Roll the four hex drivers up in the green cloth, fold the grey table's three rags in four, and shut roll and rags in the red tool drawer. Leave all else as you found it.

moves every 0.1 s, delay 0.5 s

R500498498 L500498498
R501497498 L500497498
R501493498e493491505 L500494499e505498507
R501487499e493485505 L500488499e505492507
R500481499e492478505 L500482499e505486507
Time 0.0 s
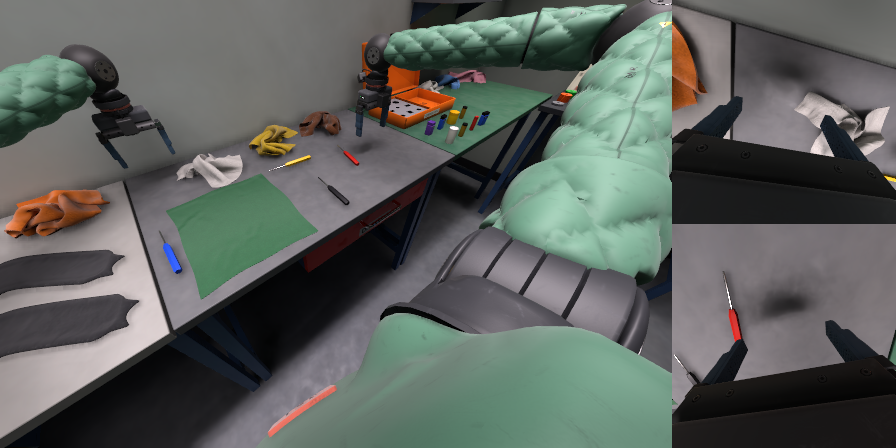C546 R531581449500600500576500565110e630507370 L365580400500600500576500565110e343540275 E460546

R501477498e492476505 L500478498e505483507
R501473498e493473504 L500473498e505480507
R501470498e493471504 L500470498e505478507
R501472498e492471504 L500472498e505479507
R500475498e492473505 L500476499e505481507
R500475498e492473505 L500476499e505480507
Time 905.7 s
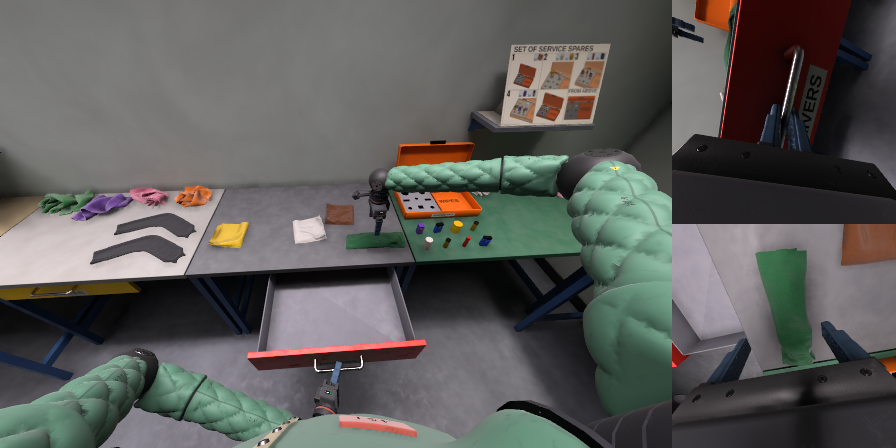C544 R540659420500600500493500600100e636558351 L503716306528529591502595469028e374653283 E495544

L498497487
L496496483500500500503e498501497
L494494482e496499497
L492490485
L489485491499501503500
L487480495497502505500
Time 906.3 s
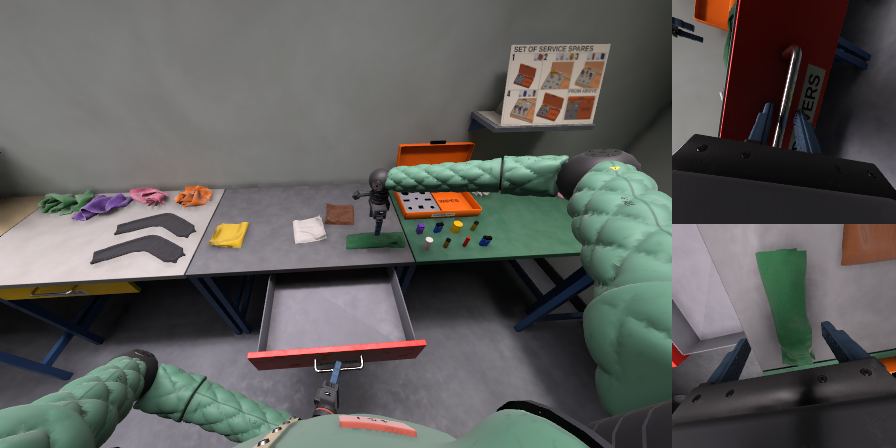C544 R540659420500600500493500600100e636558351 L503716304528529591502595469030e374654282 E495544

L485473498496502506500e479481509
L483467497496503506500e477479510
L482464498496503506503e476477509
L480463499495502506504e474476507
L479463504493501505500e473472508
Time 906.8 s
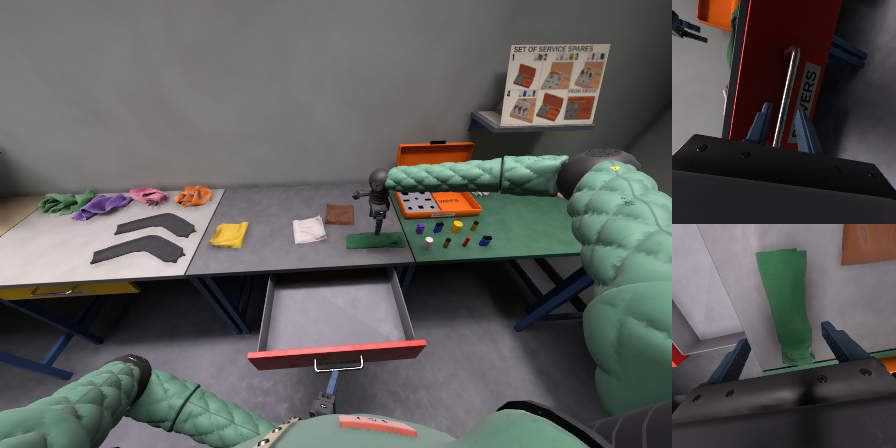C544 R540659420500600500493500600100e636558351 L499711298528531591499595468033e369651281 E495544

L479465510492501504505e472468510
L477464520491500503500e471462513
L475464528490500503500e470457516
L477469533490500503500e473456518
L480475536490500503504e477457519
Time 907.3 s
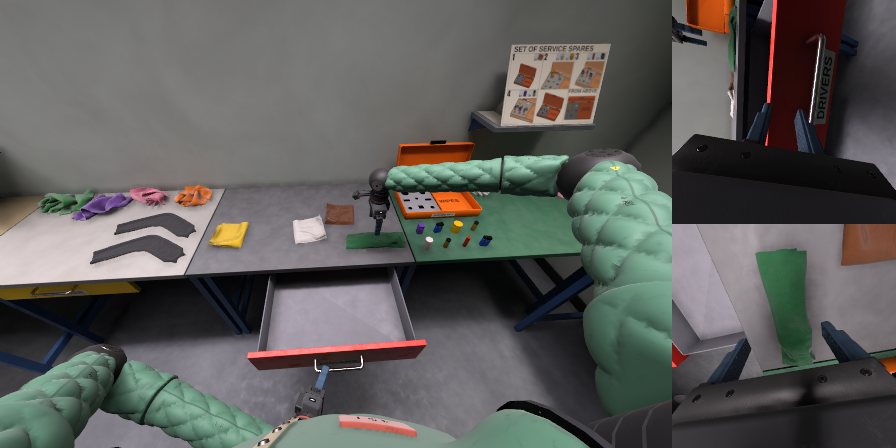C544 R540659420500600500493500600100e636558351 L490694297528542586488591460037e357640284 E495544

L485482538489499500500e481459517
L488488539488499498500e483461515
L490491543487498496500e484461515
L490492547487498495504e486459516
L490492552487498494500e489458517
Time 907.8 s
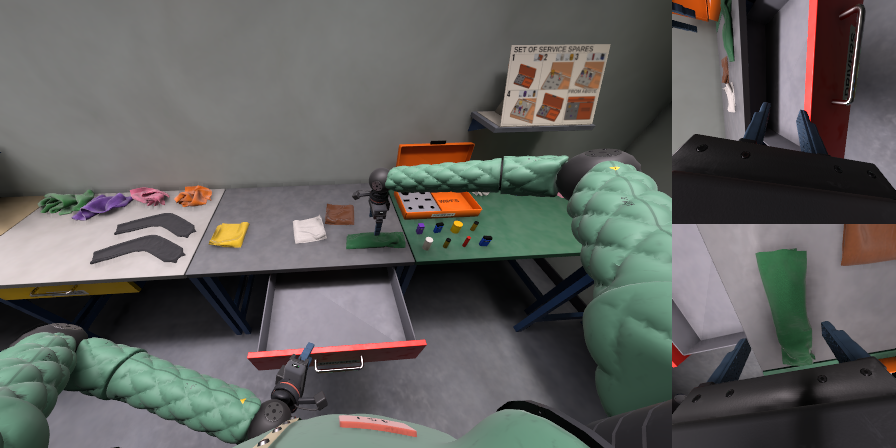C544 R540659420500600499493501600100e636558351 L479677310526558577482582445042e343620291 E495544

L491493554486498494500e493460519
L492495554486498495500e496464520
L493495554487499495504e500466521
L494496554487498494500e503467523
L496497550487498494500e506472523
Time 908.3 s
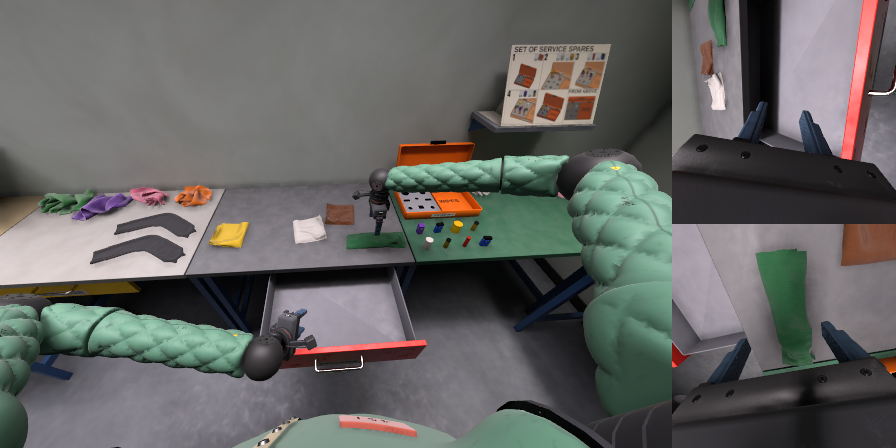C544 R540659419500600500493500600100e636558351 L473673332527572564488568428046e336601298 E495544

L497498548487499493500e509475523
L499499547487500491504
L501499544487500489500
L502498544487500489500
L502498544487500489500
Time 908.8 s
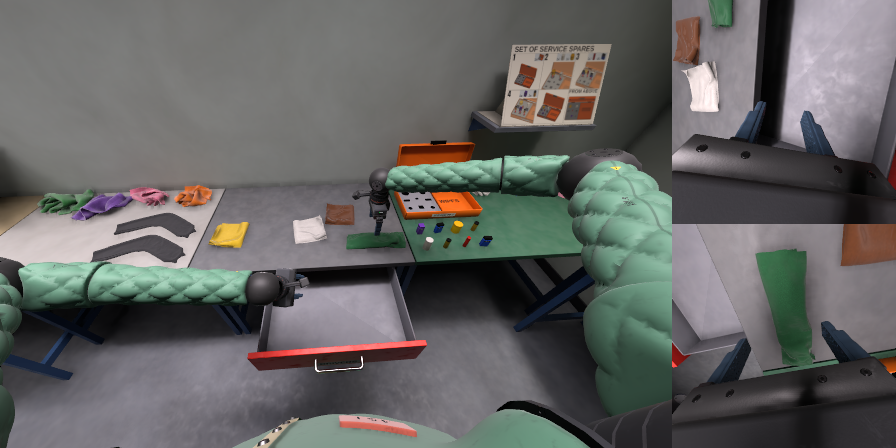C544 R540659419500600499493501600100e637558350 L469671360533582546497550414050e335584307 E495544

L504499543487500489504
L505499543487500488500
L506498540488500489500
L506499537488500490500
L506499531490500491500
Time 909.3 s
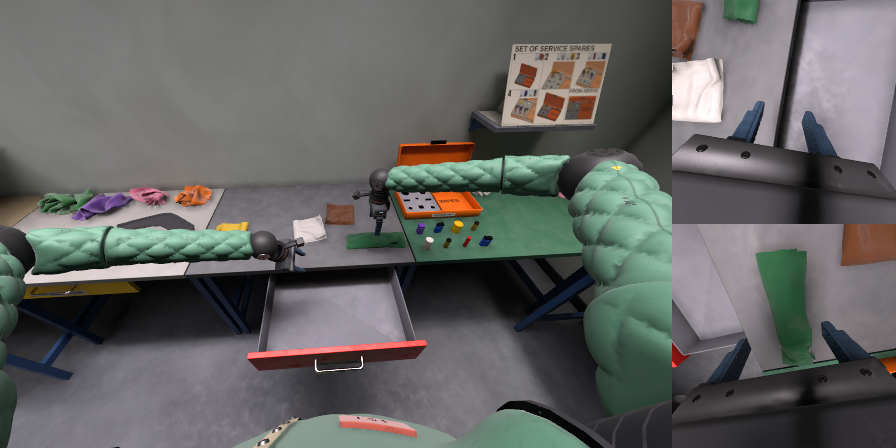C544 R540659419500600500493500600100e637558350 L469671384547584527504529404054e341573317 E495544

L505499521493500493500
L503499511496500496500e514516507
L502498504498500498500e510508506
L501498500
L500499499
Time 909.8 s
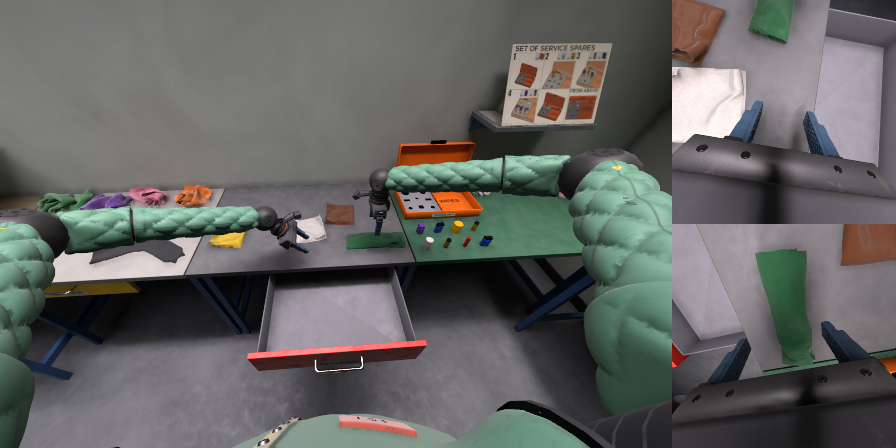C544 R540659419500600500493500600100e637558350 L472671406562578509507506400058e350579324 E495544

hold
hold
hold
R500502500
R500507500
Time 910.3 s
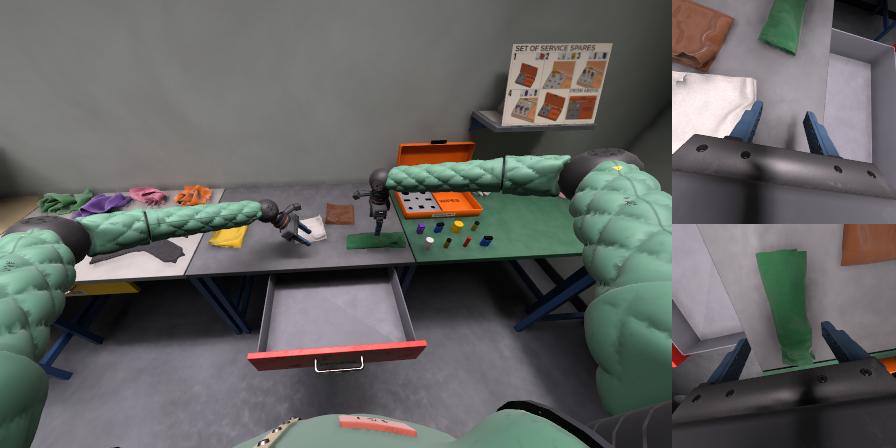C544 R540659419500600500493500600100e637558350 L473671410567574504507500400058e352582325 E495544

R500516501e488510507
R500523503e487513507
R500528503e484519508
R500530503e483521508
R500529502e484521507
R500527500e487519505
